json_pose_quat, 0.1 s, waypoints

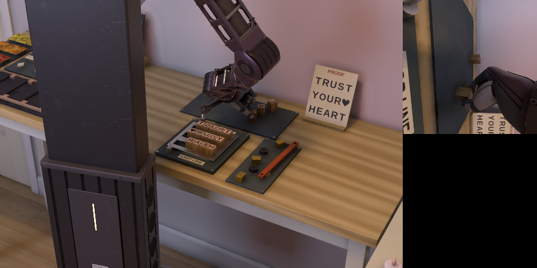R 328 -297 852, 13 -63 -77, 98 20 0, 9, tips 13 24 104, 13 52 105, 6 37 59, -8 34 53, -18 33 48. Base. Camera -1359 -616 1858, 81 23 -53, 27 -96 -1
{"arm": {"position": [0.328, -0.297, 0.852], "rotation": [0.264, 0.595, 0.727, -0.217], "gripper": 0.009, "thumb": [0.013, 0.024, 0.104], "index": [0.013, 0.052, 0.105], "middle": [0.006, 0.037, 0.059], "ring": [-0.008, 0.034, 0.053], "little": [-0.018, 0.033, 0.048]}, "base": [0.000, 0.000, 0.000]}

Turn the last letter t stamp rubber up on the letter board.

{"arm": {"rotation": [0.262, 0.596, 0.728, -0.215], "gripper": 0.000, "thumb": [0.014, 0.038, 0.100], "index": [0.015, 0.038, 0.100], "middle": [0.006, 0.037, 0.055], "ring": [-0.008, 0.034, 0.050], "little": [-0.017, 0.033, 0.045]}, "base": [0.001, 0.000, 0.001]}
